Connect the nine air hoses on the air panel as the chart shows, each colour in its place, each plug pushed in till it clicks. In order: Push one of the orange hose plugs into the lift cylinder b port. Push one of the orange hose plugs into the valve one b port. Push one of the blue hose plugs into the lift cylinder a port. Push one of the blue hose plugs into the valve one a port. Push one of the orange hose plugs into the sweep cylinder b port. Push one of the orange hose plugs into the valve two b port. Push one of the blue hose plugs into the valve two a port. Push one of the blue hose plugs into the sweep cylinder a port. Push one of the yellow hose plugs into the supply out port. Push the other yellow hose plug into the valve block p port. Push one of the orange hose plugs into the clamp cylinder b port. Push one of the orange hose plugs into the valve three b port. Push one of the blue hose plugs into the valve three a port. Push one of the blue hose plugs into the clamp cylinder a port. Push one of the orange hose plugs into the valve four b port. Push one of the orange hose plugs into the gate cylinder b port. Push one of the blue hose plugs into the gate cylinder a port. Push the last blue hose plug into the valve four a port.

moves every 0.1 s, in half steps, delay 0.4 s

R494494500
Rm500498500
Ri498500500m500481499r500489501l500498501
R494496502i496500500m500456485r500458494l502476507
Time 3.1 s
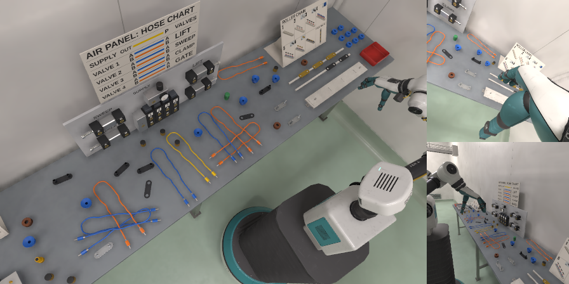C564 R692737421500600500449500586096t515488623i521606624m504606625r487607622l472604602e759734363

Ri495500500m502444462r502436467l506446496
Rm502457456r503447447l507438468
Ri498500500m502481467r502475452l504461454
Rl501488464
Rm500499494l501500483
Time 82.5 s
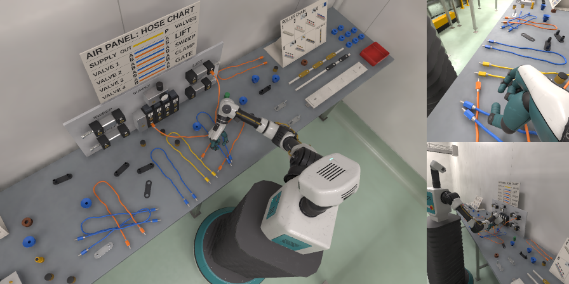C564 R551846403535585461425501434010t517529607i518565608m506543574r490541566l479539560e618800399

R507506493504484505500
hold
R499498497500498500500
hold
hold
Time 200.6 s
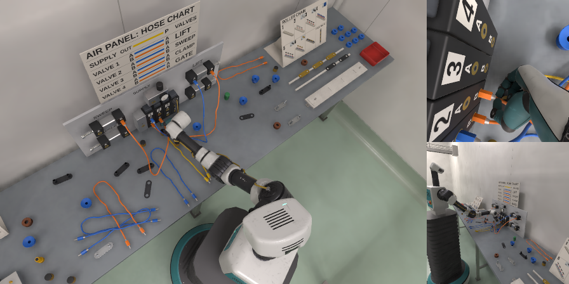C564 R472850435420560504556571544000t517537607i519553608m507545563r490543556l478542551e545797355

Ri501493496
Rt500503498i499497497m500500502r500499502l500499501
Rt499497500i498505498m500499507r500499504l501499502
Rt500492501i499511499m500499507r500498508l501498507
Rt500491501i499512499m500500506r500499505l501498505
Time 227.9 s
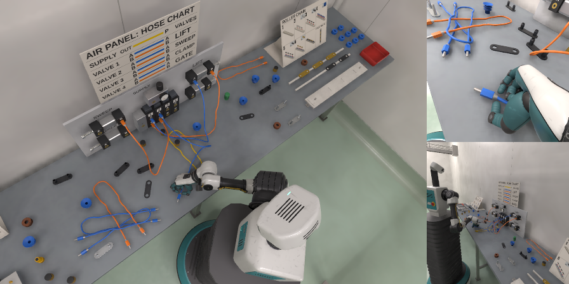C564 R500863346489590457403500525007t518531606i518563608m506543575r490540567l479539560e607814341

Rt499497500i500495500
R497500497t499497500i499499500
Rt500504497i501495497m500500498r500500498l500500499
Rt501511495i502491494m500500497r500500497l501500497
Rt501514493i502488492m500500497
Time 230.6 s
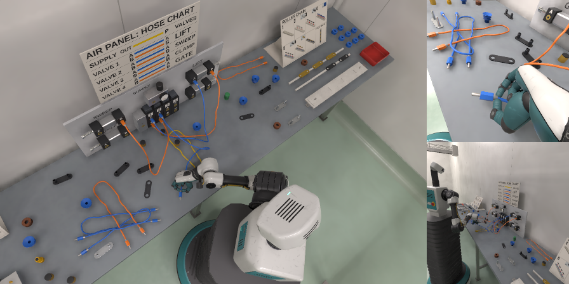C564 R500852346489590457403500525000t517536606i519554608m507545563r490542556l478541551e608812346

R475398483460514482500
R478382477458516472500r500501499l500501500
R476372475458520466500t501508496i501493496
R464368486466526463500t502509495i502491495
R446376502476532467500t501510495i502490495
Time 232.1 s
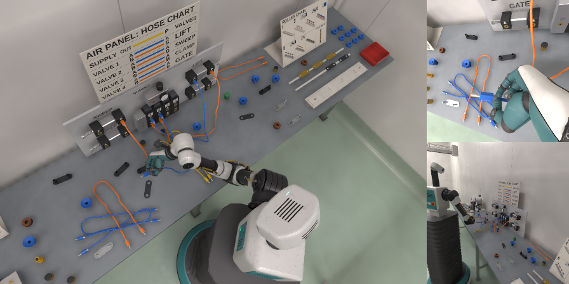C564 R461800350457555428455556569000t517537606i519553608m507545563r490543556l478542551e555813352

R429510524484556479500
R432512527484556479500
R433510531486558479500
R438510535489558479500
R441506540494558480500
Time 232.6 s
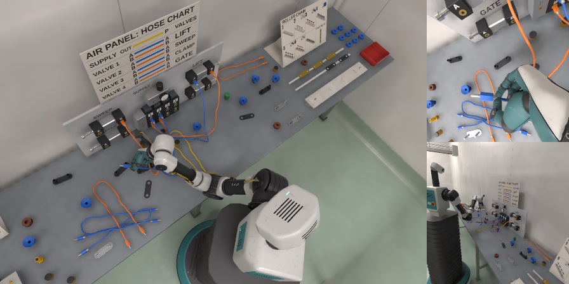C564 R442802356436552444497572569000t517537606i519553608m507545562r490543556l478542551e535808338

R444506543495558482500
R450502549499554486500
R457500550501548487500
R462500550502538491500
R469500548503528494500
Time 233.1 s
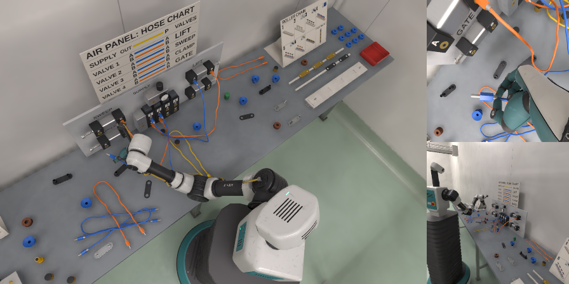C564 R427805366425559470536574556000t517537606i519553608m507545562r490543556l478542551e518796334

R481500532
hold
Rt502512494i503488493
R504494496500500500500t501508496i501492495
Rt501506497i501494496
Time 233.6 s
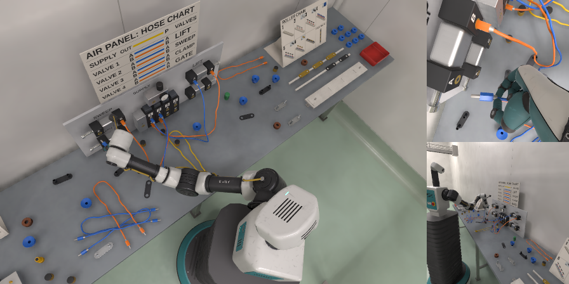C564 R418806379424565492555571544000t517537606i519553608m507545562r490543556l478542551e509783337

hold
Rt501507497
R500500503
R501504514
R499506521
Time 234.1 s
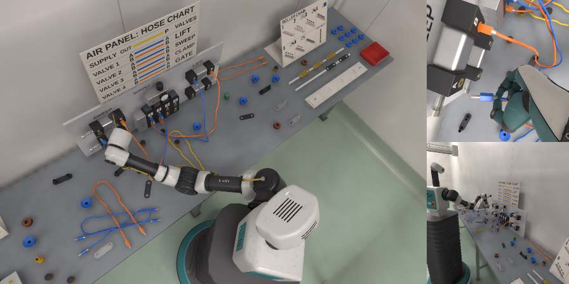C564 R418806379424565492555571544000t517537606i519554608m507545562r490543556l478542551e509783337

R500508524
R498506520
R496504519
R495500514
R492498512
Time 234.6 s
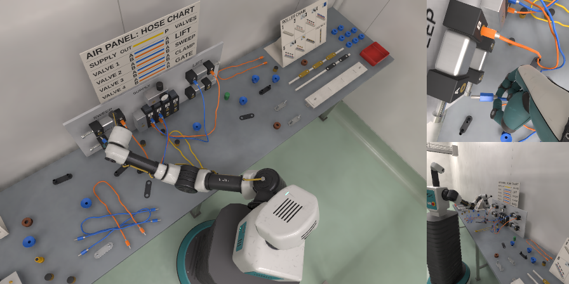C564 R418808382424565492555571544000t517537606i519554608m507545562r490543556l478542551e509782339

R493496507
R493494507
hold
hold
R501494501t502508496i502491495
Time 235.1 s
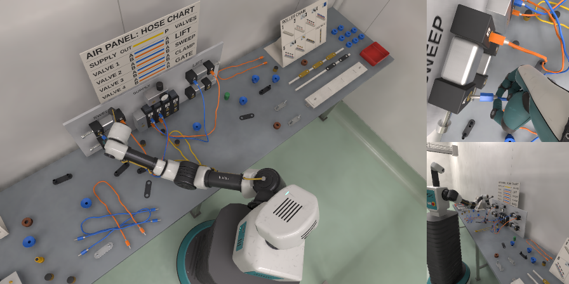C564 R416809387424565492555571544000t517537606i519554608m507545562r490543556l478542551e507779342

Rt502509495
Rt502511495i502489494
Rt502512494i502488493
R500492500t502514492i501486491
R496486496
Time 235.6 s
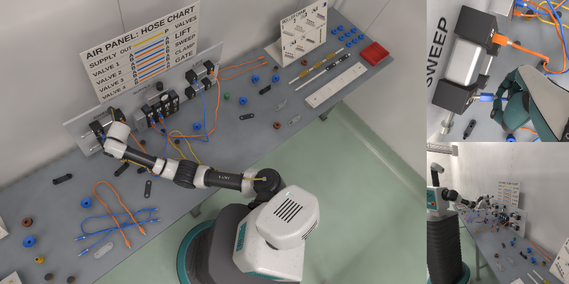C564 R416809387424565491556571544000t517537606i520554608m507545563r490543556l478542551e507778342

R491480492
R487474491
R486472492
R486480498
R490488505
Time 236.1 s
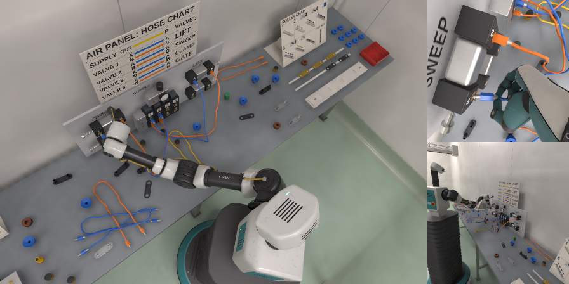C564 R415809386424565492556571544000t517537606i519554608m507545563r490543556l478542551e507777342

R493494507
R495492509
R490492510
R489492512
R488492513
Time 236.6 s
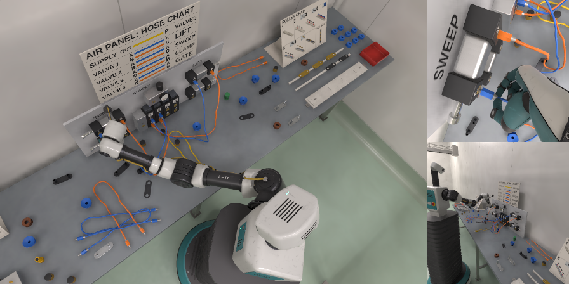C564 R413806386424565492556571543000t517537606i520554608m507545563r490543556l478542551e504773342

R489492512
hold
hold
R496492504
R499492501
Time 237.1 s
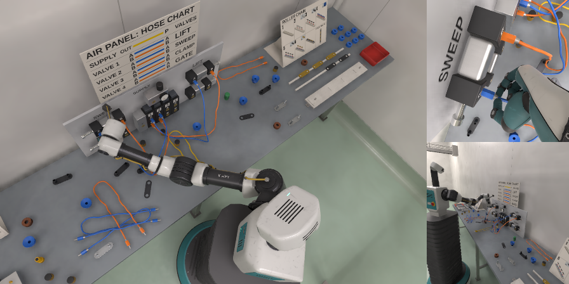C564 R412806387425565492556571543000t517537606i520554608m507545563r490543556l478542551e503769342

R501492499
R501492496
hold
hold
hold
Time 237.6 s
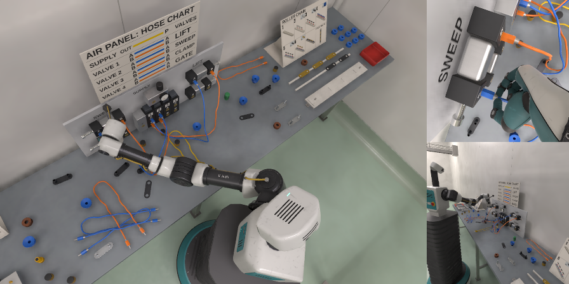C564 R412806387424565492556571543000t517537606i520554608m507545563r490543556l478542551e504771342

hold
Rt502512494i502488493m500500501r500500501
Rt501504498i500497497m500499505r500499504l500499501
Rt501495501i499507499m500498510r500498508l501499505
Rt501491501i499511500r500498505l501498505
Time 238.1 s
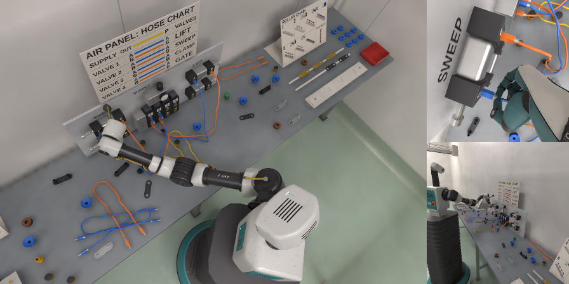C564 R412806387424565492556571543000t517537606i520554608m507545563r490543556l478542551e504772342

Rt501490501i499511500
Rt500494500m499500502r500500502
Rt500498500i500502500m499500502r500500502l500500502
Ri500499500
R511490497t500501500r500500502
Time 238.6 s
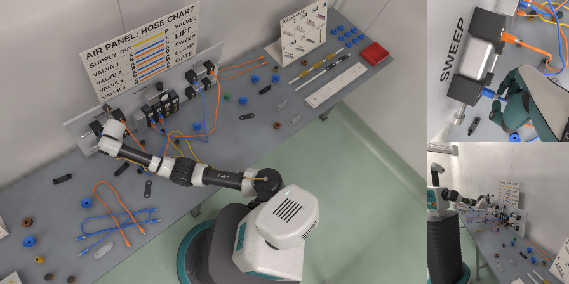C564 R412806387424565492555571544010t518529607i518565608m507543572r490541562l479540556e504771342

R524480498r500500502l500500502
R541470491500498500500
R553466481501494501500
R556470472503482503500l501499501
R549476474504464504500
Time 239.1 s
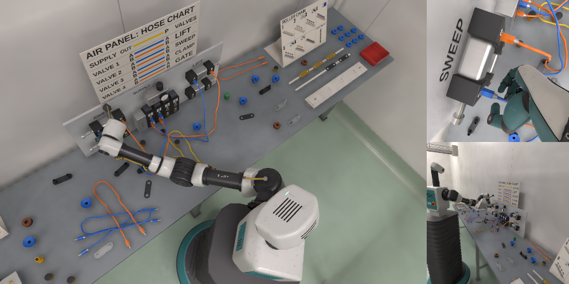C564 R413804387424565492556571544010t518529607i518565608m506543574r490541565l478540558e505773342

R540480477506448505500
R537482480509442505500
R539482479509438505500
R539482479509438505500
R540484477507438507500
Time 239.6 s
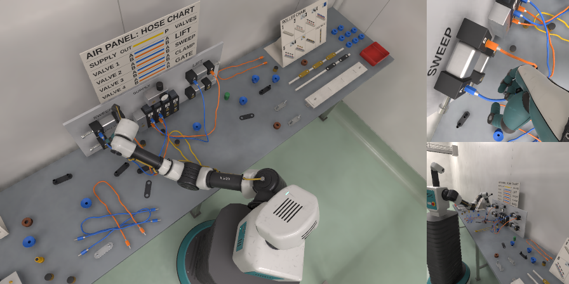C564 R425798382426563478544571556010t518529607i518565608m506543574r490541566l479539560e513786343

R540488477507440507500
R542492479509440505500
R543496480509440505500
R544500478509440505500
R546504480509440505500
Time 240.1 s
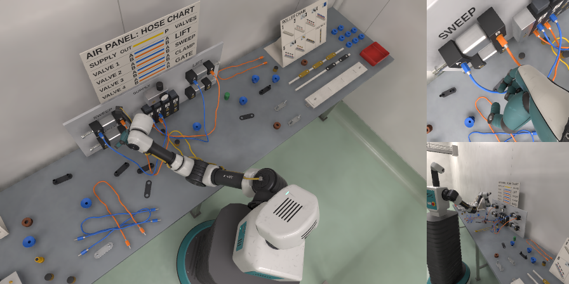C564 R434796377441562448507567574010t518529607i518565608m506543574r490541566l479539560e521793350

R547508481507440507500
R549516483507440507500
R550524484507438504500
R550530487507438504500
R553534489506438505500
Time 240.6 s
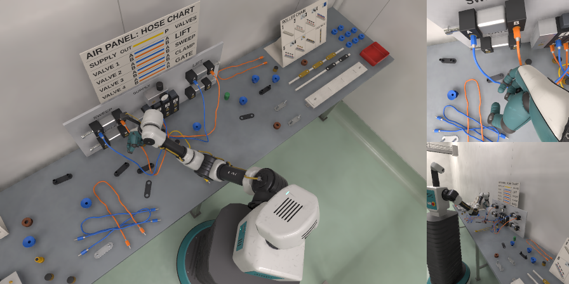C564 R445797372469565430467561572010t518529607i518565608m506543574r490541566l479539560e531796359

R556540492505440507500
R558540494503440508500
R559542495500440508500
R562546498500440511500
R565548497500440511500
